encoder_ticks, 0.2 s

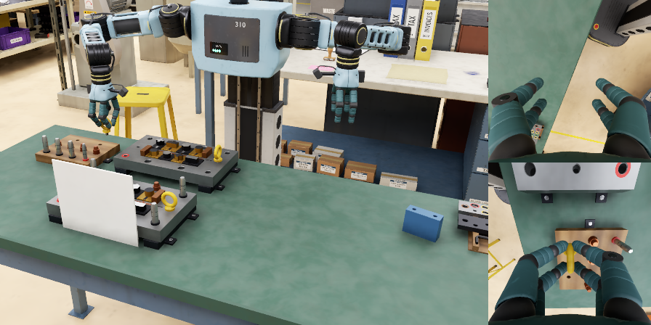R joints 66 75 -73 118 -99 88 -138, 410 -310 110, 1 0 -100, 100 0 1, 3, tips 19 -9 129, 19 11 130, -19 11 130, -19 -9 130. L joints 100 107 -87 129 -84 102 -139, 301 418 216, 0 0 -100, -95 -33 0, 75, tips 18 45 131, 19 -45 131, -19 -45 132, -19 44 131. Torso joints 741. Base. Camera 1655 651 717, -84 -33 -44, -37 93 1
2801,2896,1221,3387,927,3044,482,3,19,-9,129,19,11,130,-19,11,130,-19,-9,130,3185,3271,1062,3521,1091,3207,472,75,18,45,131,19,-45,131,-19,-45,132,-19,44,131,741,0,0,2048

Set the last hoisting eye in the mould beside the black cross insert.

2840,2742,1203,3388,910,3098,627,0,19,5,122,19,-12,117,-19,-11,118,-19,13,118,3184,3271,1061,3520,1090,3205,471,75,18,46,131,19,-46,131,-19,-45,132,-19,45,131,741,0,0,2048
